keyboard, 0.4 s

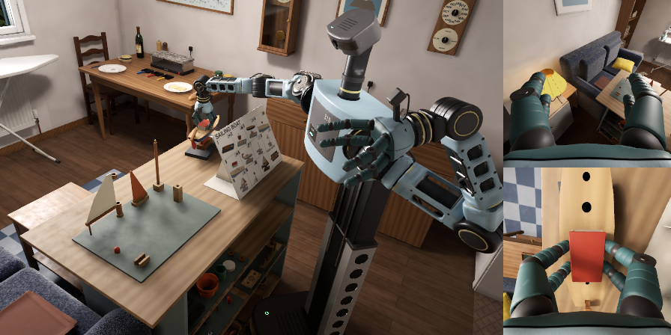R -170 783 1601, 5 99 13, 94 0 -33, 42, tips 19 -29 131, 19 29 131, -19 29 131, -19 -29 131. L 181 306 550, -93 33 -14, -16 -2 99, 112, tips 19 66 131, 19 -66 131, -19 -66 131, -19 66 131. Base. Camera 924, 5 54 84, 100 -8 0

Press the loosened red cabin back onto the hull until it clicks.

R> r4 x15
